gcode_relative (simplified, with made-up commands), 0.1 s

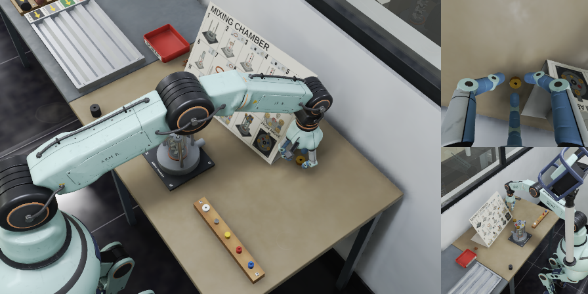R 637 -123 59, -1 1 -100, 13 99 1, 39, tips 0 -28 147, 24 14 146, -24 14 147. Base. Camera -9 -684 1235, 33 49 -81, 82 -57 -1

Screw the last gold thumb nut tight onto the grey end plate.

G91 G1 X4.8 Y2.8 Z-3.1 A0.0 B0.1 C1.8 S39.3
